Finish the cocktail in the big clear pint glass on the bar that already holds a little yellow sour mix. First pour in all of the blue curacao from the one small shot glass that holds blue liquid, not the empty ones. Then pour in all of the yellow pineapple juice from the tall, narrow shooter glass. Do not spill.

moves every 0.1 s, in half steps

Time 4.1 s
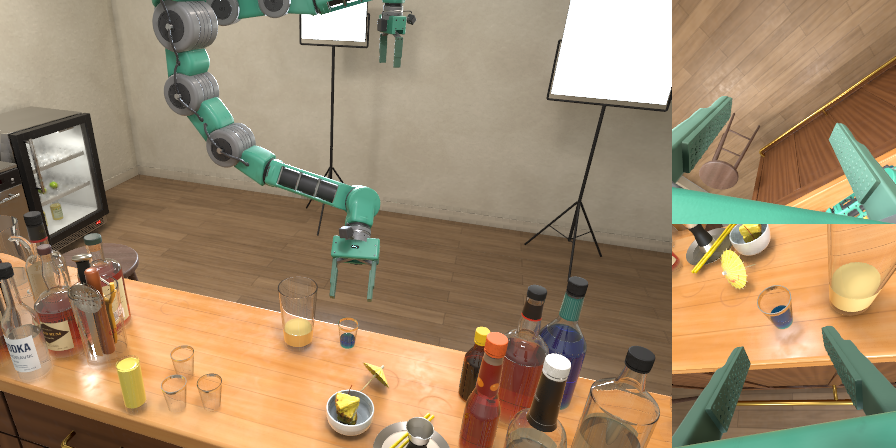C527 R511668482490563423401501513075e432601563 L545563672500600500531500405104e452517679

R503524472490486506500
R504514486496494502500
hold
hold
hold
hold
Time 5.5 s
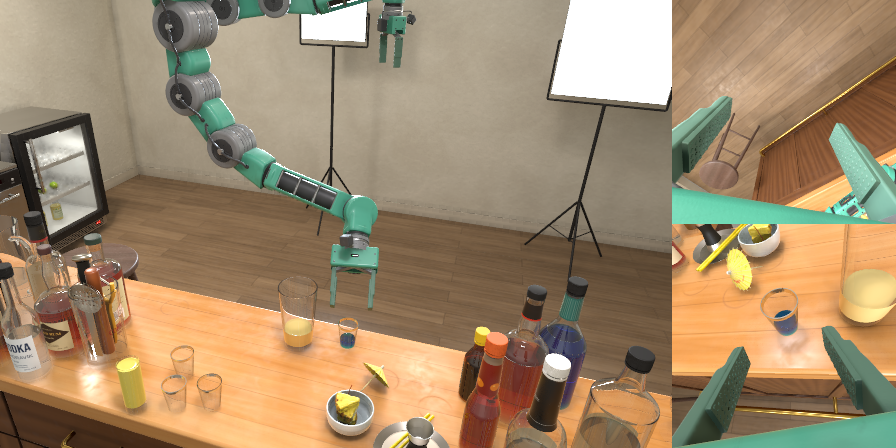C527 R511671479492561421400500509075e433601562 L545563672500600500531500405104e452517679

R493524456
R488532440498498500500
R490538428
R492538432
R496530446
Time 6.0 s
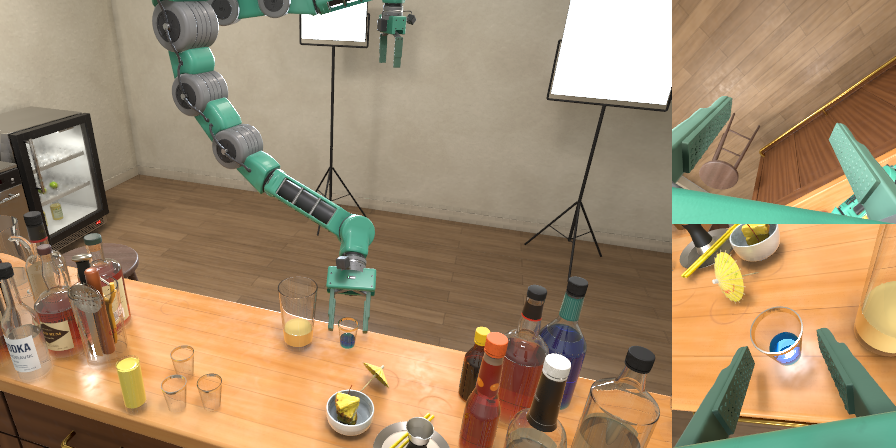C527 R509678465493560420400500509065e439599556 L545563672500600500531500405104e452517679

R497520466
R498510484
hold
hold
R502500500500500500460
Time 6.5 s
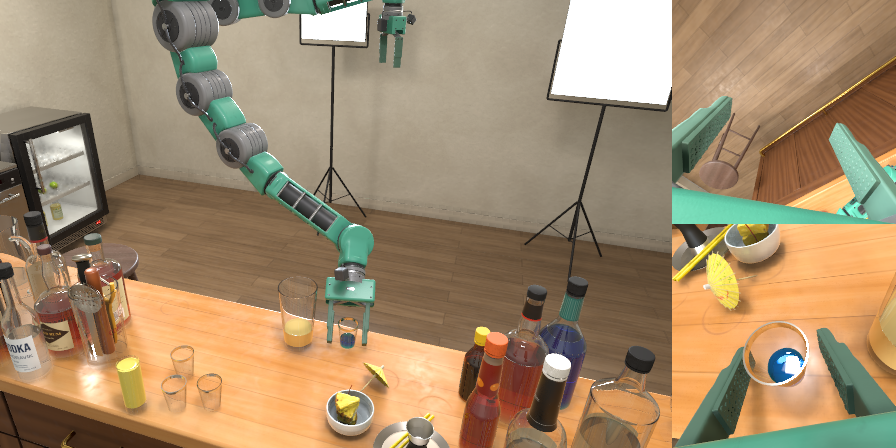C527 R508681460493560420400500509065e441598553 L545563672500600500531500405104e452517679

R502500500500500500460
R502500500500500500460
hold
hold
R500500500500500500460
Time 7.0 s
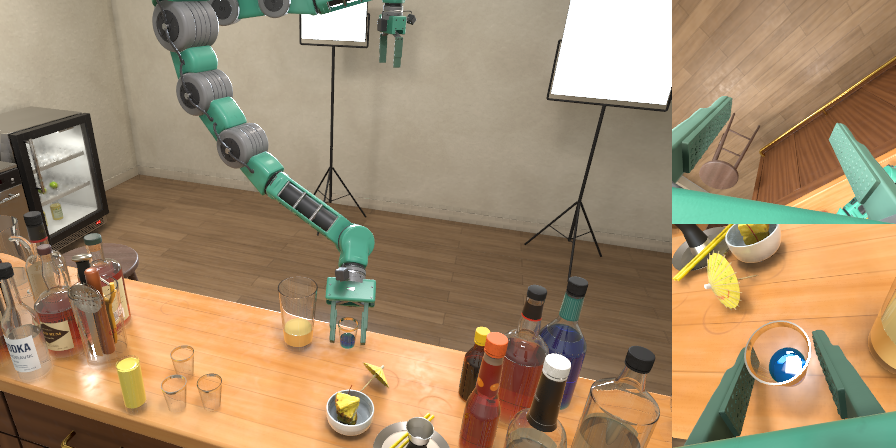C527 R509681460493560420400500509052e442598553 L545563672500600500531500405104e452517679

R500500500500500500460
R500500500500500500460
R500500500500500500490
R500500500500500500490
R500500500500500500490
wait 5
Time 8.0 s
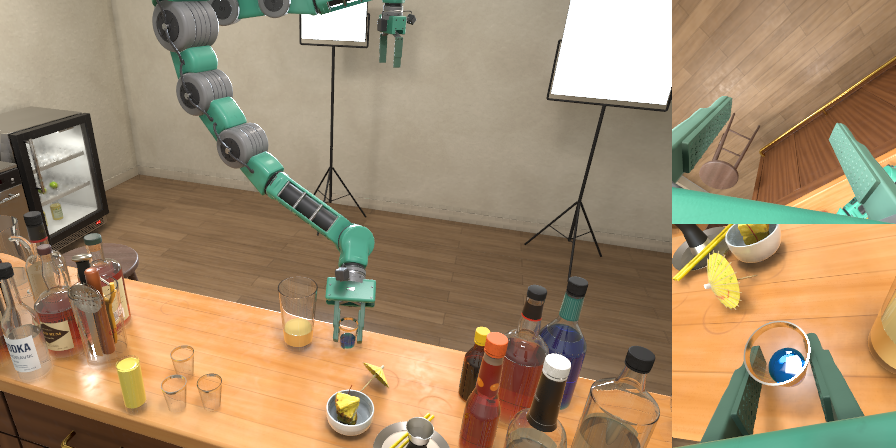C527 R509681460493560420400500509041e442598553 L545563672500600500531500405104e452517679

R500488500
R500474500
R498448500
R496426502500502500500
R492400502502504500500
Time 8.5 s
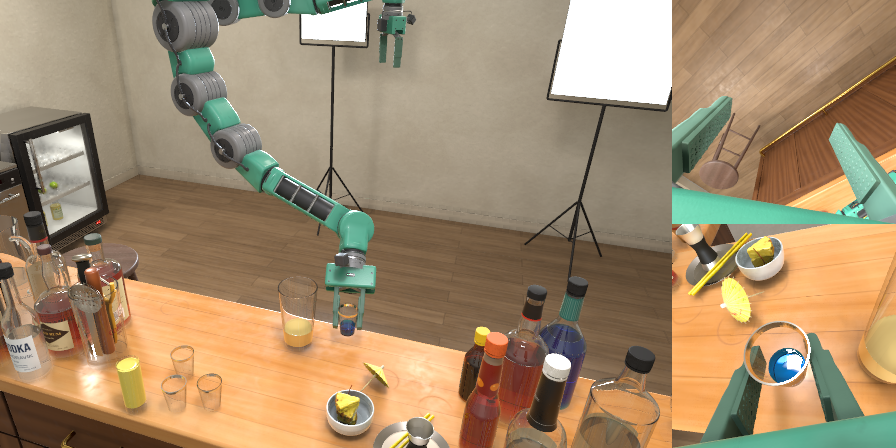C527 R508670460493560420400500509041e437599555 L545563672500600500531500405104e452517679

R488388502502508500500
R478380505500516500500
R468384507500524500500
R458402511500534500500
R448424514502540500500
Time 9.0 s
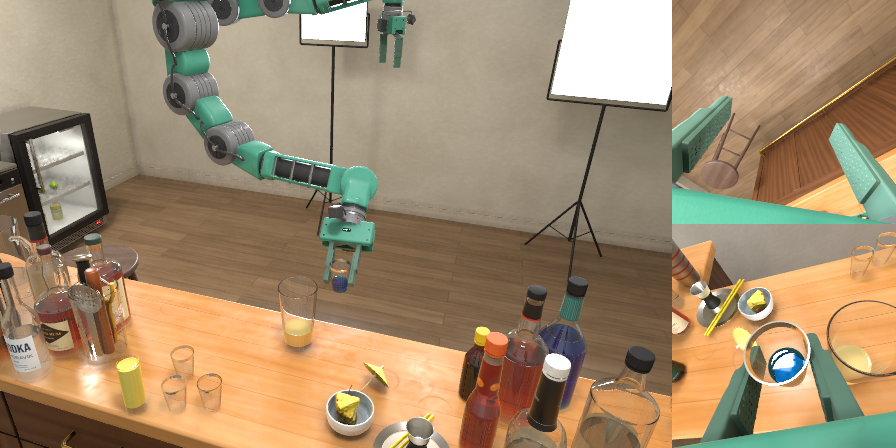C527 R501643462479561424404501527041e432598558 L545563672500600500531500405104e452517679

R446454518508540498500
R449476520516536492500
R454496517524530487500
R458506517528526485500
R460512517532522483500
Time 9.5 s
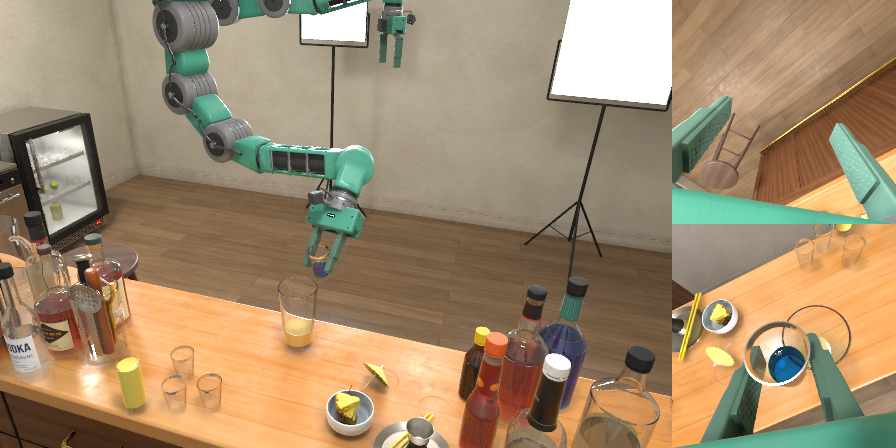C527 R490639467468575442414502551041e432596557 L545563672500600500531500405104e452517679

R461514519530518483500
R464512517522512487500
R472508513514506494500
R486504506
hold
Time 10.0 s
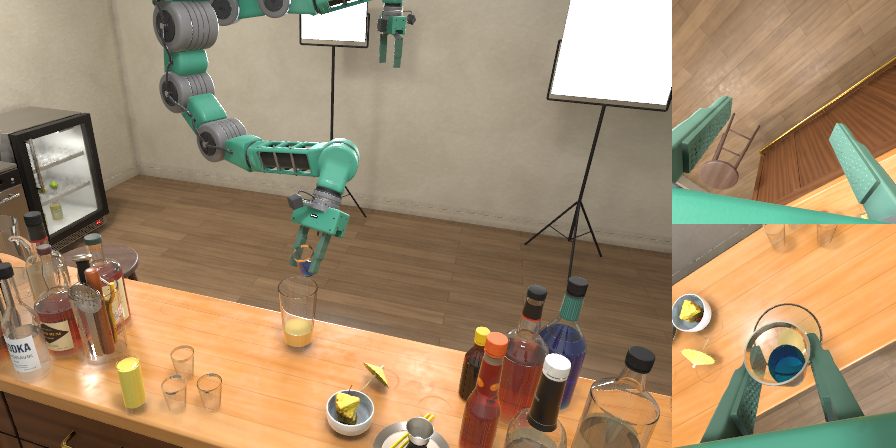C527 R483642470470584455418501557041e428595557 L545563672500600500531500405104e452517679

R500500500
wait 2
R502502502506500496500
R504502504514502490500
R506504508527502481500
R508506512537500473500
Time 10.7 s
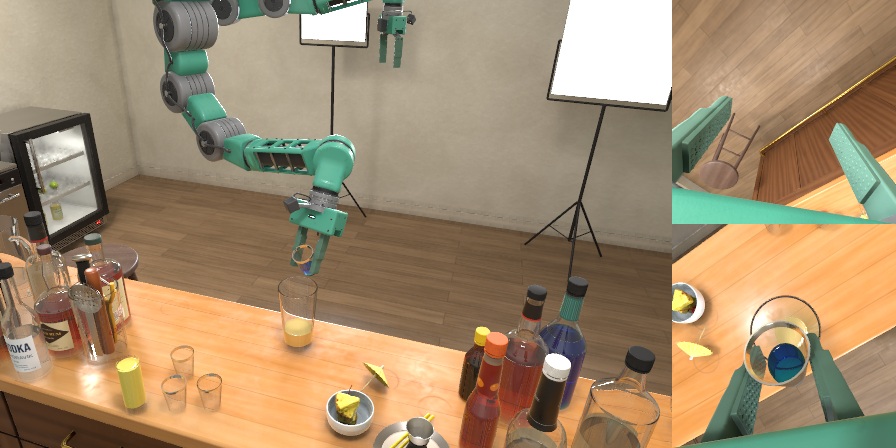C527 R484642471477591466419501558041e428595555 L545563672500600500531500405104e452517679

R510508514543500469500
R508510516547500465500
R510510514547500465500
R508508512547500465500
R510508514547500467500
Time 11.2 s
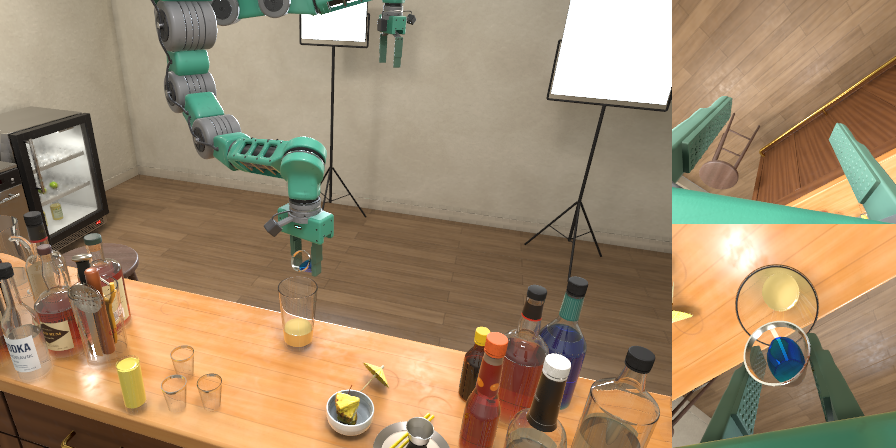C527 R486645474505600504419502558041e427591548 L545563672500600500531500405104e452517679

R510506514547500467500
R512506516545500467500
R512504516543500467500e495492460
R510502514543500467500
R506498510541500469500
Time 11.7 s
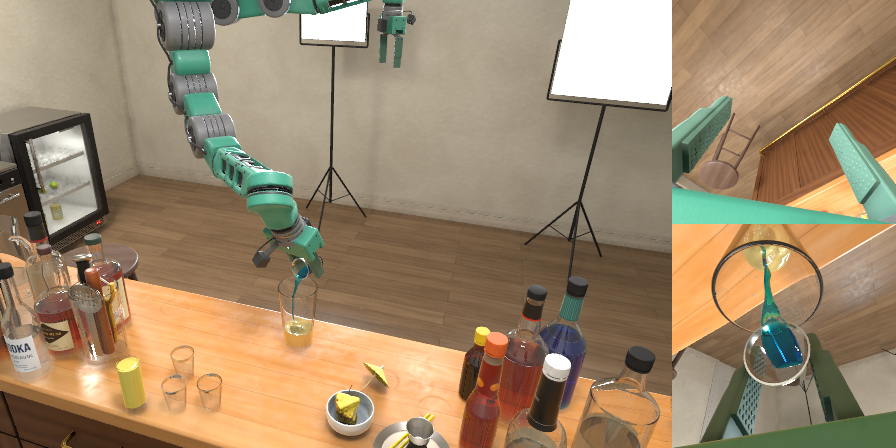C527 R489646478531586540419502559041e426588538 L545563672500600500531500405104e452517679

R504490504543500469500
R502486500541500469500
R500484498541500469500
R498482498537502471500
R498486498529502479500
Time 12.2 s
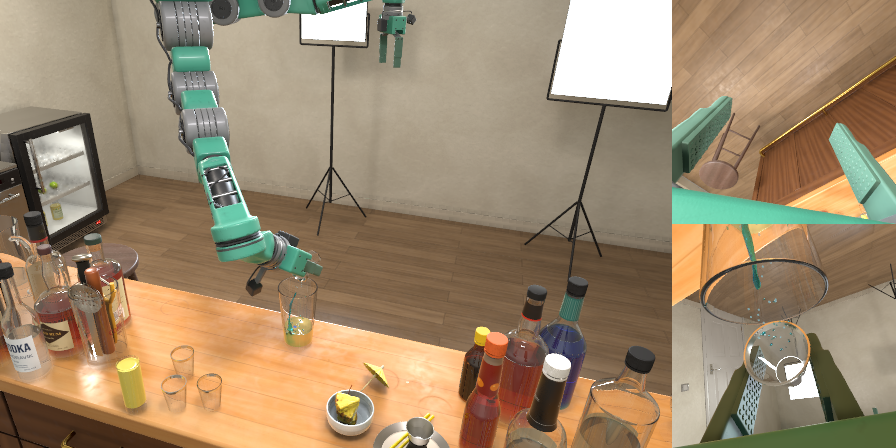C527 R489642478550558564420503560041e426581524 L545563672500600500531500405104e452517679

R498490498522500485500
hold
R500498498
R500500500500500500500
hold
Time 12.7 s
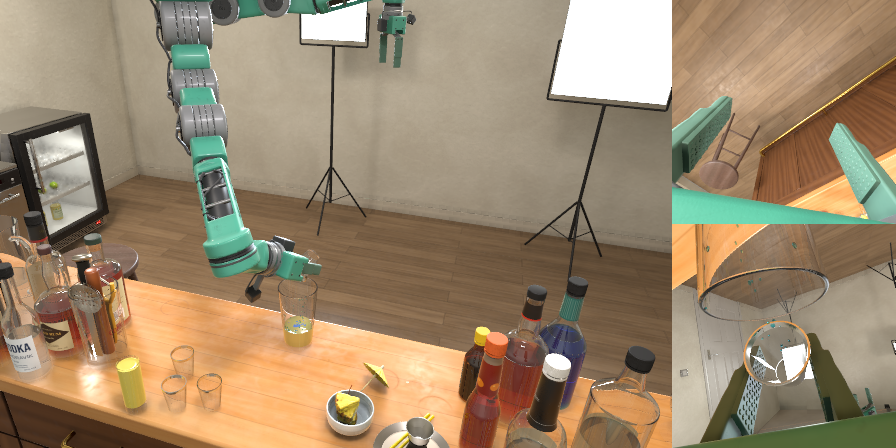C527 R489641477552551568420502560041e426578519 L545563672500600500531500405104e452517679

hold
hold
hold
R504496506496500502500
R510492510492500506500
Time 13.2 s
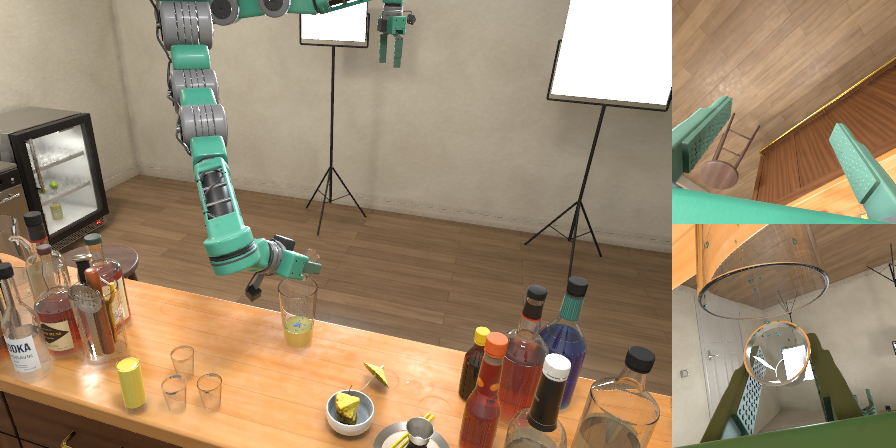C527 R489641478552553567420502560041e426578519 L545563672500600500531500405104e452517679

R518490511478500515500
R524490505465500521500
R526492497451500525500
R526496489445500528500
R526498483439500526500
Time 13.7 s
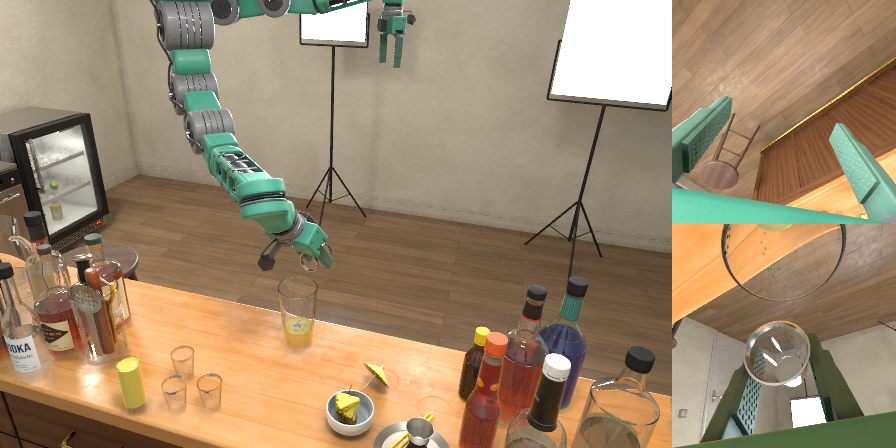C527 R495639478539581543419508559041e427584533 L545563672500600500531500405104e452517679

R527500479437498526500
R525506477437496524500
R525510473437494524500
R521518471439492524500
R521522469439490524500
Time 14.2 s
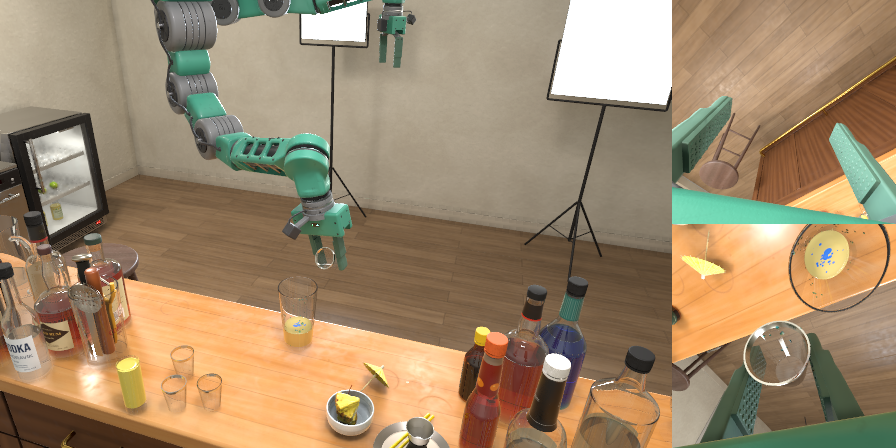C527 R501641472522598501415519549041e429591546 L545563672500600500531500405104e452517679

R519528469439488526500
R519532471439488528500
R517538471439486530500
R515542474441484530500
R511548476443482532500
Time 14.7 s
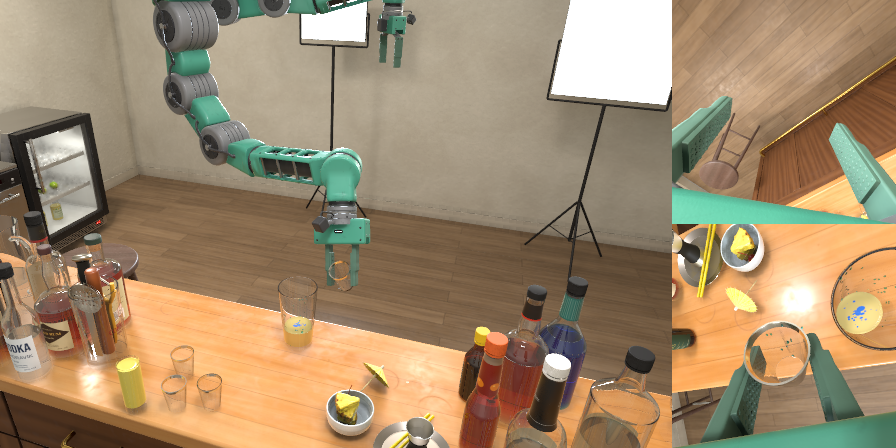C527 R506650465501586450405516526041e430597554 L545563672500600500531500405104e452517679

R511554476445482532500
R511568478447482532500
R509580482451484529500
R508594488467488521500
R506600492484492510500
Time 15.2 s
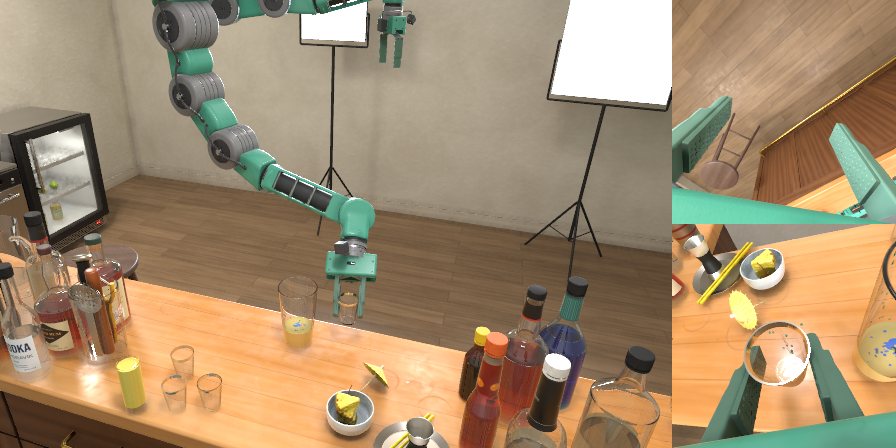C527 R508668460492561421401501510041e435600557 L545563672500600500531500405104e452517679

R504588494
R500570498
R498548500
R498530500500500500528
R498516500
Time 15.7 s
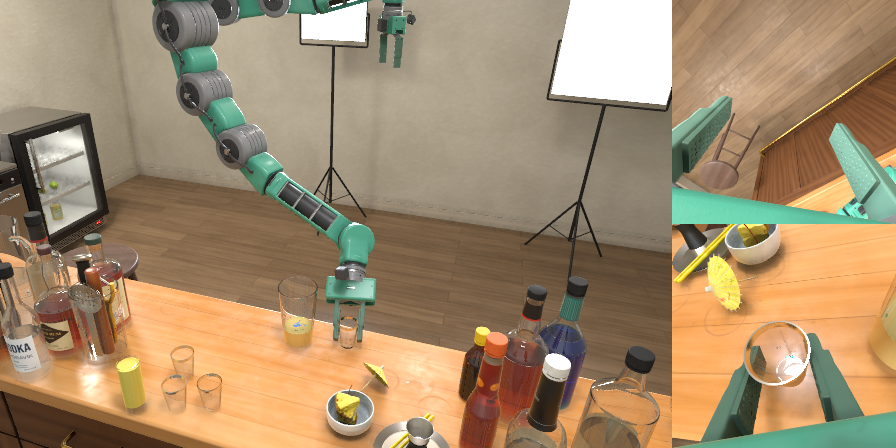C527 R509681460493560421400501509041e441598553 L545563672500600500531500405104e452517679

hold
hold
hold
hold
hold
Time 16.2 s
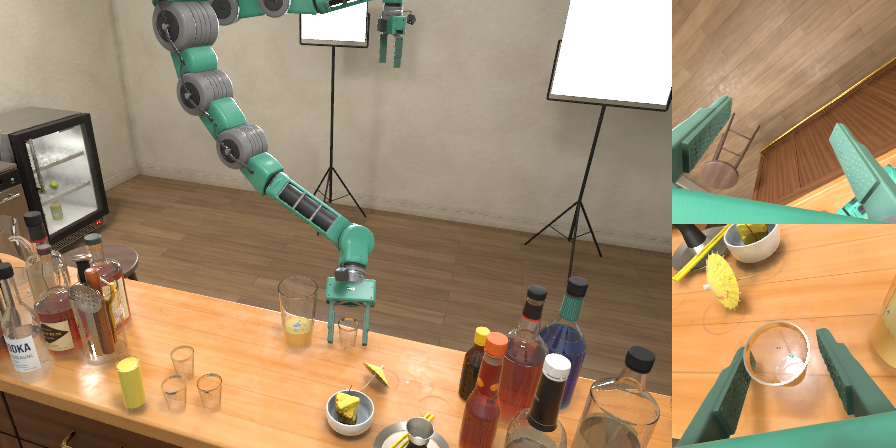C527 R509681460493560421400501509068e441598553 L545563672500600500531500405104e452517679

hold
hold
hold
R500494512
R503482526
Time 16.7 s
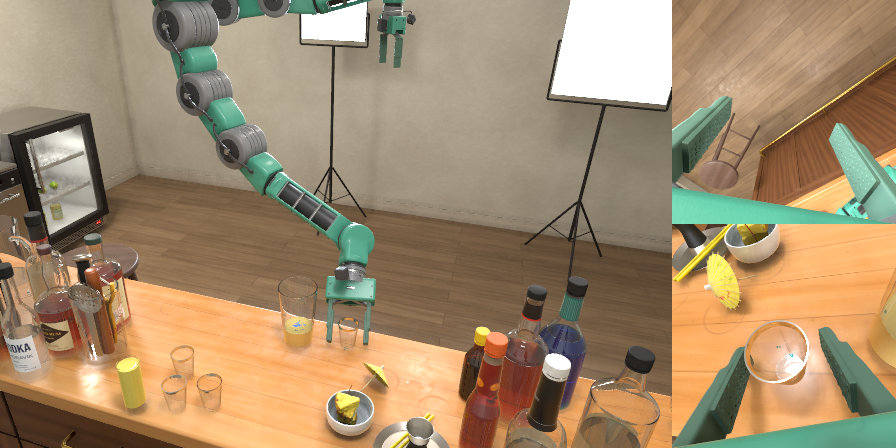C527 R509680461493560421400501509069e441599553 L545563672500600500531500405104e452517679

R501464548
R498442566500502502500
R486416578500504502500
R472394581500510502500
R446386562498520502500
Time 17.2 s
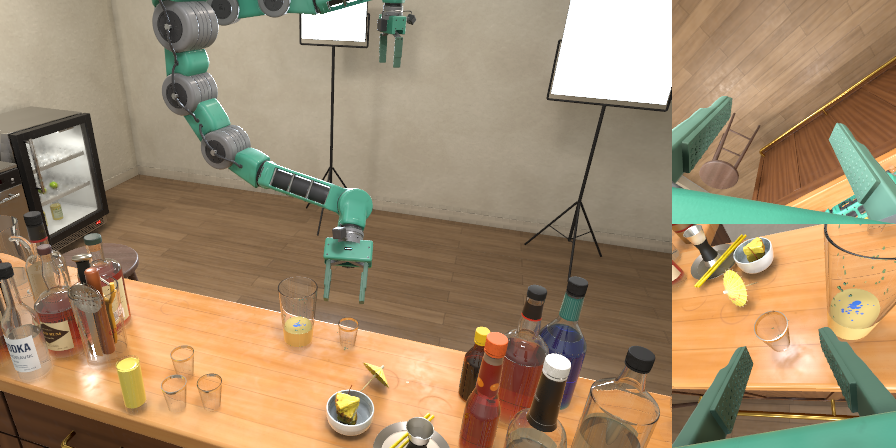C527 R505662478490561421401500513069e429602563 L545563672500600500531500405104e452516679

R421388536498530502500
R396396501498534502500
R377410474498536502500
R366430448496534504500
R366448434496530504500
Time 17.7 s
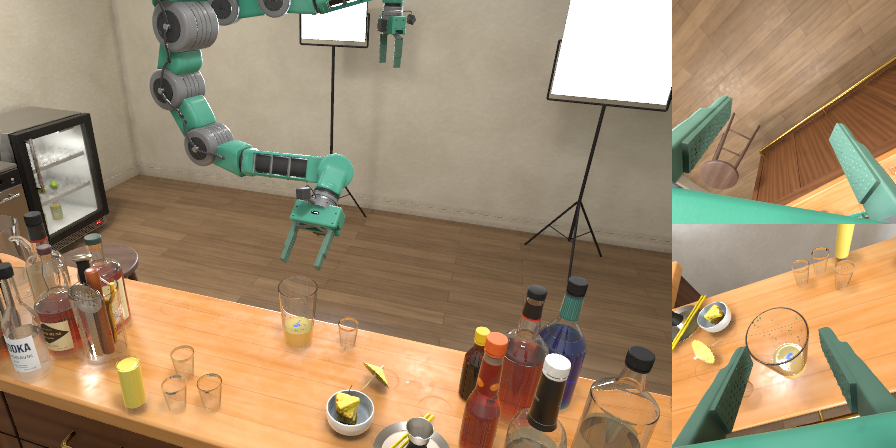C527 R479640475468559426408499539069e417602568 L545563672500600500531500405104e452517679

R370466422498528502500
R371480416498526502500
R373492408498524502500
R375502408496522502500
R377514406496522502500
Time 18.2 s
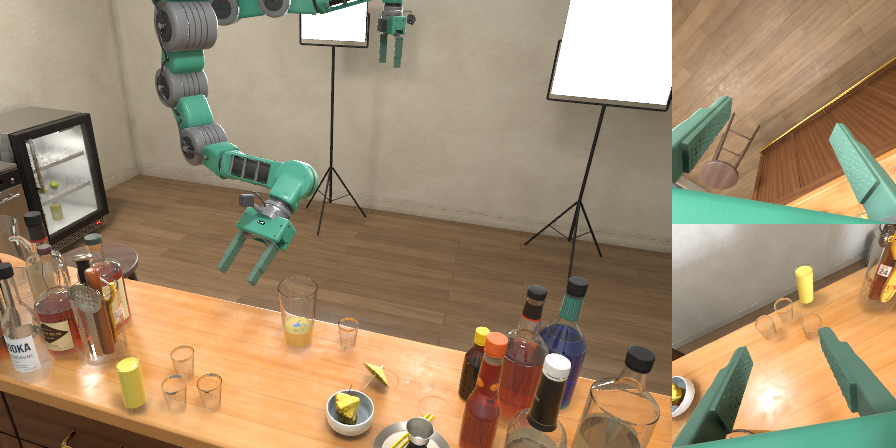C527 R448637454453557433417499556069e413602567 L545563672500600500531500405104e452517679

R383524405498522502500
R387538405498524502500
R395548409496522500500
R410562423498518500500
R432564440498512500500
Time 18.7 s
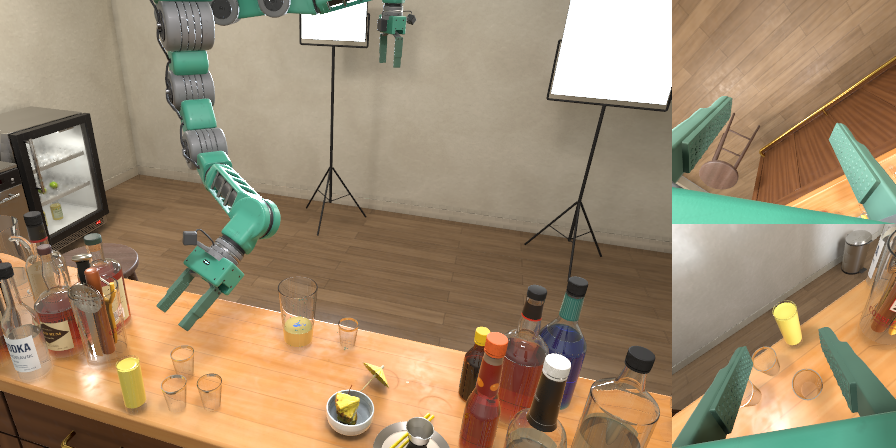C527 R423648433442556441429499570069e417601555 L545563672500600500531500405104e452517679

R459556461
R479542479
R494524492500500500500
hold
R500500498
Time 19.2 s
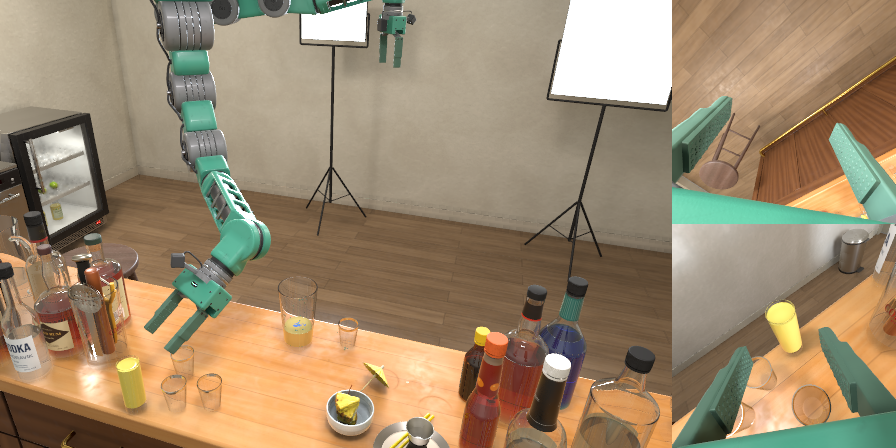C527 R418655429441556442430500571069e418601550 L545563672500600500531500405104e452517679

hold
hold
R496504496
R490510490
R477520479
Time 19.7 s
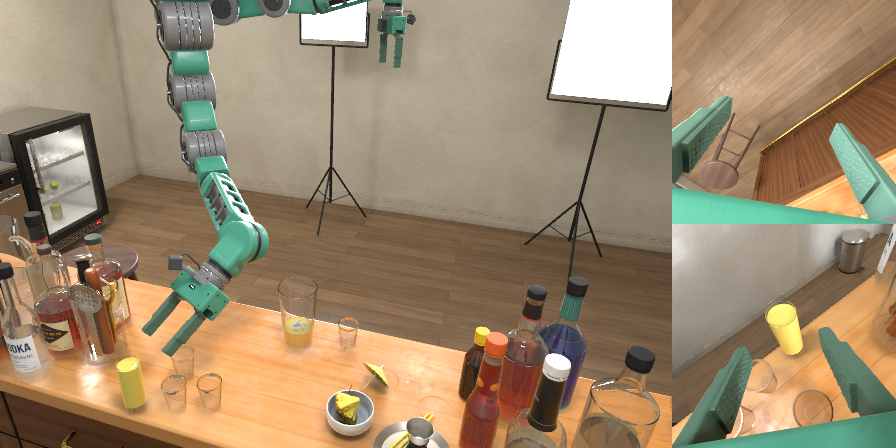C527 R417656427441556442430500571069e418601549 L545563672500600500531500405104e452517679

R469530471500500500491
R459538461
R455542455498500500500
R455542457
R463538463
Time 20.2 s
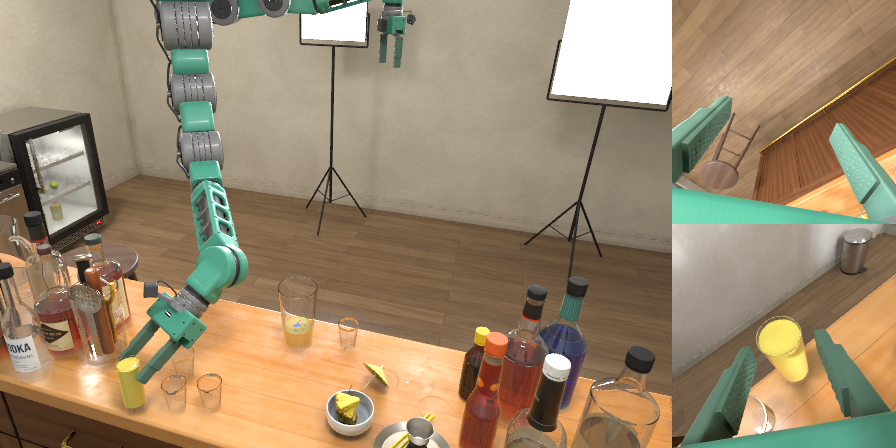C527 R407665418440555442430500572060e418599541 L545563672500600500531500405104e452517679

R473526475
R483518482
R492508492
R498504498
hold
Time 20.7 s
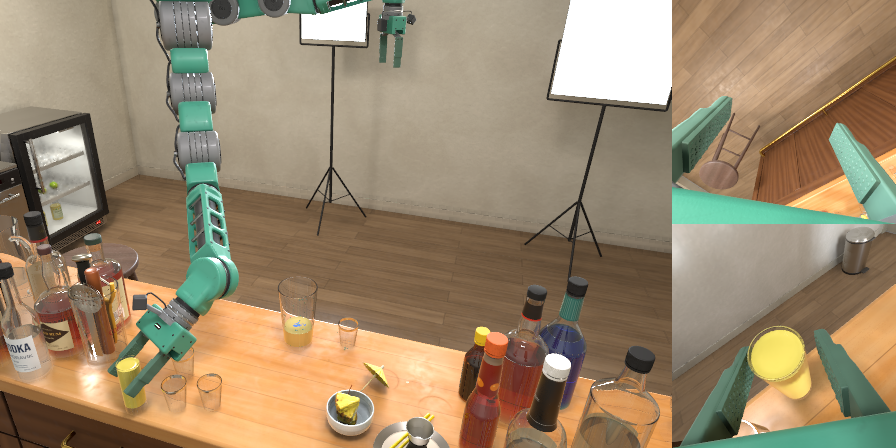C527 R404669415440555442430500572060e418598536 L545563672500600500531500405104e452517679

R502498500500500500460
R500500500500500500460
R500500500500500500460
hold
R500500500500500500460
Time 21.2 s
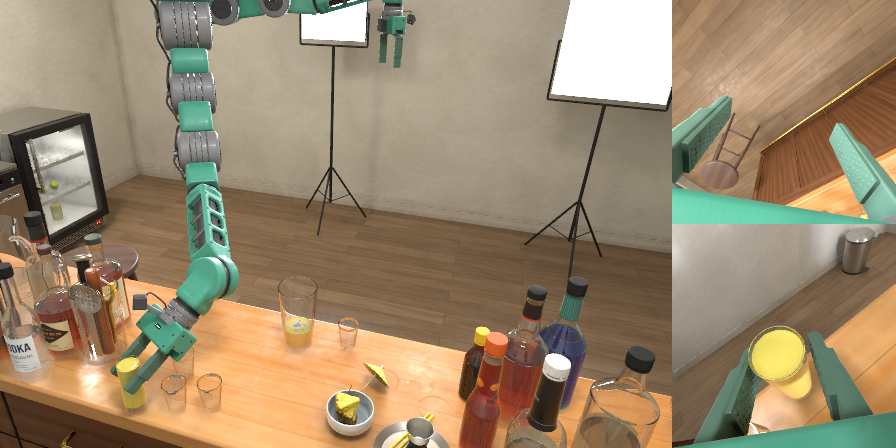C527 R404669415440555442430500572043e418598536 L545563672500600500531500405104e452517679

R500500500500500500460
R500500500500500500461
hold
hold
hold
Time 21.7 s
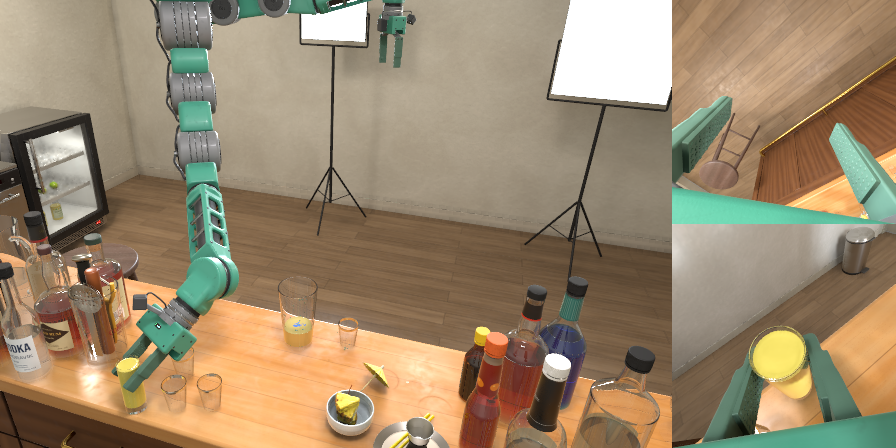C527 R404669415440555442430500572039e418598536 L545563672500600500531500405104e452517679

hold
hold
hold
R500492500
R500480500
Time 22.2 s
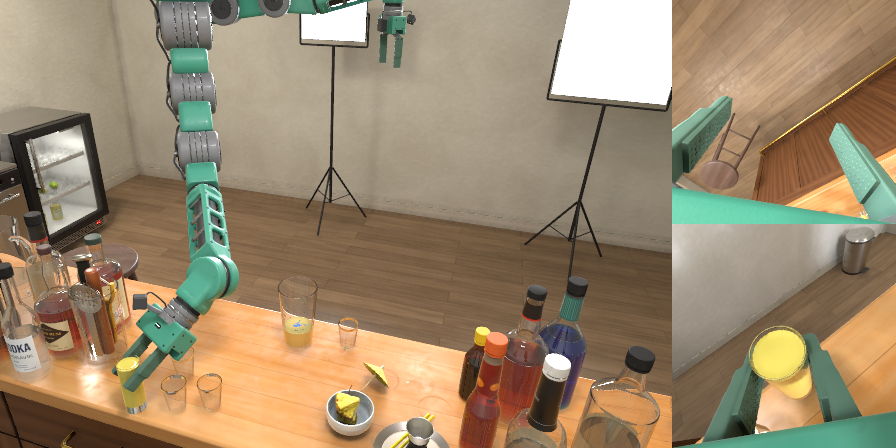C527 R404668415440555442430500572039e418598536 L545563672500600500531500405104e452517679

R502460500
R504442502
R510420506
R518404509
R531398517500498500500
